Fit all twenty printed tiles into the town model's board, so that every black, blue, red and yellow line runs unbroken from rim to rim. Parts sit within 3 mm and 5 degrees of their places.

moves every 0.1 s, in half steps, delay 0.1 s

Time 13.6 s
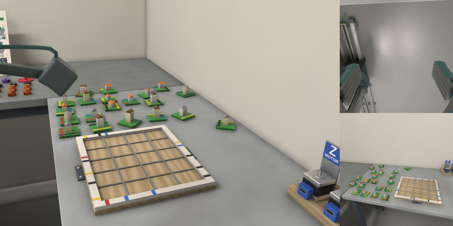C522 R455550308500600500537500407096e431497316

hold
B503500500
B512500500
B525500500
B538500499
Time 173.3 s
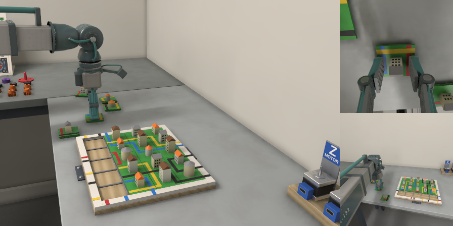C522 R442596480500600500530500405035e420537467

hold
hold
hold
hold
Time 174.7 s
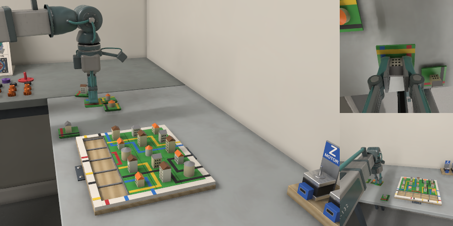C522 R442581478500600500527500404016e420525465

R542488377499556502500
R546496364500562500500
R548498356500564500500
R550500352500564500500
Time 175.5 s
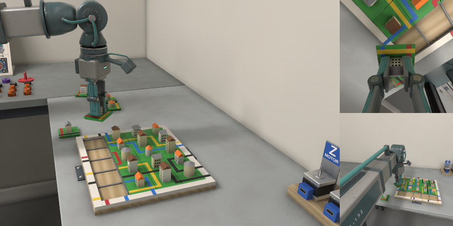C522 R455577439500600501467501406016e431522432

R548500351499564502500
R550500352499564502500
R550500352499564502500
R549500354498564499500
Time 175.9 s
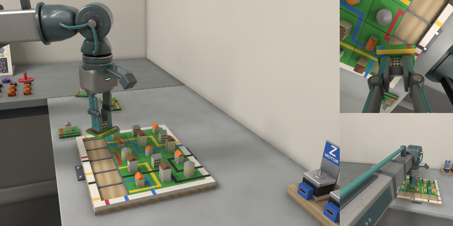C522 R462577416500600501437500422016e437522414

R546500360498564499500
R543500371498560499500
R536508392498550499500
R527520419498538499500
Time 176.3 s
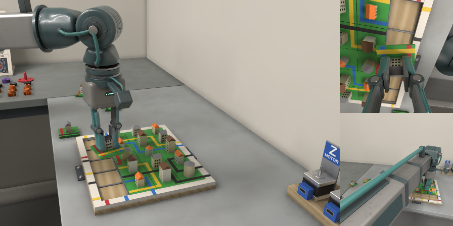C522 R469577394500600501415500447016e444522395

R517544450498524499500
R509562475
R503564490500506500500
R502554496
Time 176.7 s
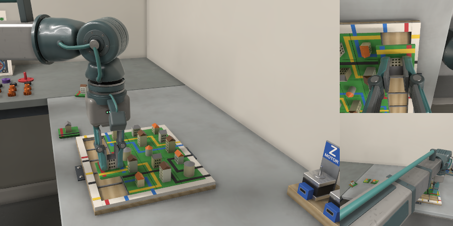C522 R472582384500600500407500462016e447526387

R500534500
hold
hold
hold
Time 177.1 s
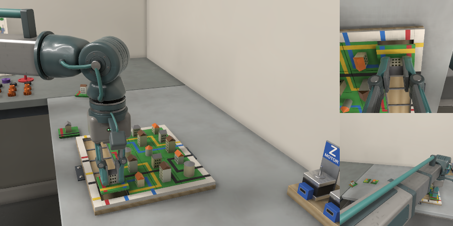C522 R473589383500600500407500463016e448532387

hold
R500506500
R498514499
R499518497
R501518498
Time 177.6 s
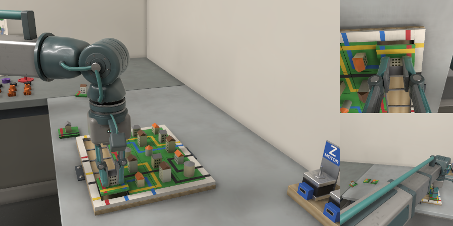C522 R472590383500600500407500463016e448533387

R503512499
R504508500
R503508499
R501510498
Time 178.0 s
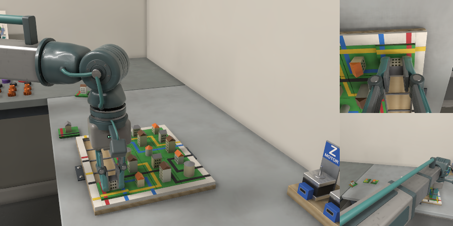C522 R473592383500600500407500463016e448535386

hold
hold
hold
R500502500500500500520
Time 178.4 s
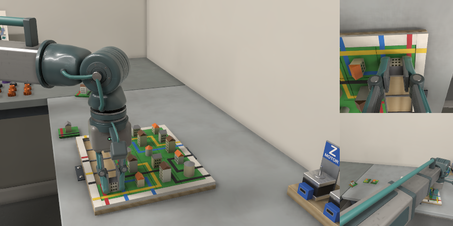C522 R473593383500600500407500463016e448536386

hold
hold
hold
hold
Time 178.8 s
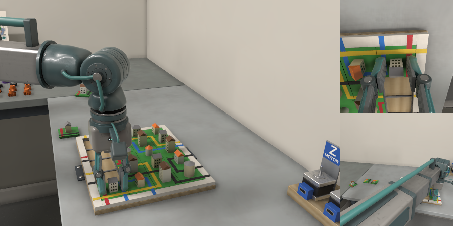C522 R473594383500600500407500463036e448536386

hold
R500494500
R500482500
R500460500
R499438502
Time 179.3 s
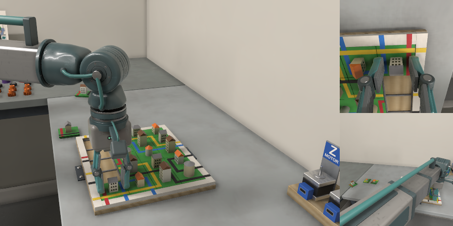C522 R473592383500600500407500463036e448535386

R497430510
R494440529
R490460553
R483480584
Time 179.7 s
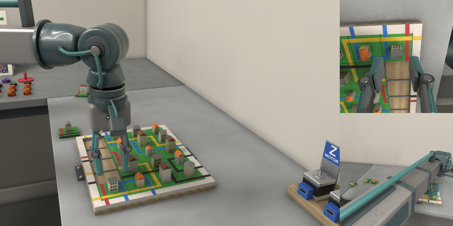C522 R472583385500600500407500463036e447527387

R477492610500502500500
R473498628
R471500641
R471500645502502501500
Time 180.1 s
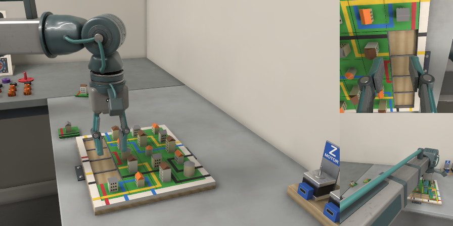C522 R469581401500600500407500464036e445525400

R470500647502502501500
R470500647
R470500647500502500500
R470500647
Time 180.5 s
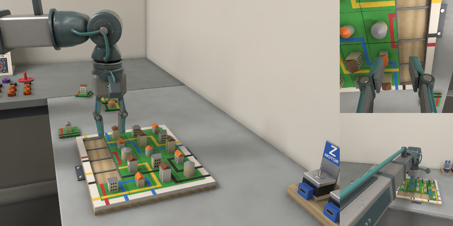C522 R465581424500600500406500465036e441525418

R470500647500502500500
R470500649502502501500
R470500649502504501500
R470500649
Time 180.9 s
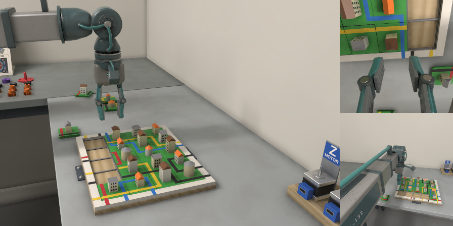C522 R461581446500600499406500466036e438525438

R470500647
R470500647
R470500647502502501500
R470500647
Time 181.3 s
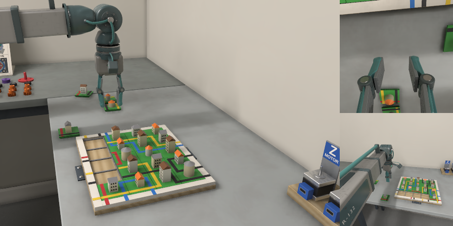C522 R457581469500600499406500467036e435525457

R470500647
R470500644500502500500
R472502635
R476504616
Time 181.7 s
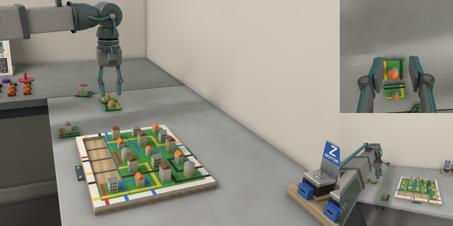C522 R453581491500600499405500468036e432525476

R482510590503502499500
R487516559
R493518535
R496514516
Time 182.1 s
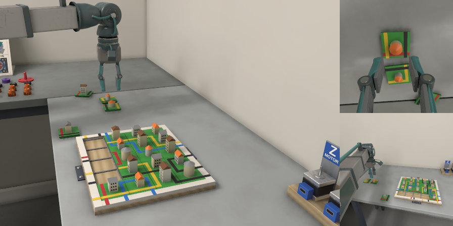C522 R451583505500600500405500469036e430526490

hold
hold
hold
hold
R502516492
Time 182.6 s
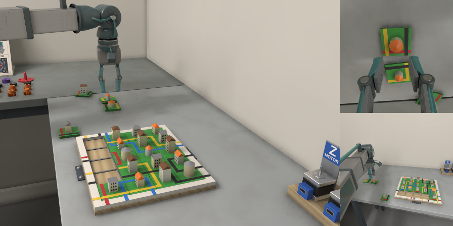C522 R450584507500600500405500469036e430528491

R505532487
R507550483
R507558483
R504554488
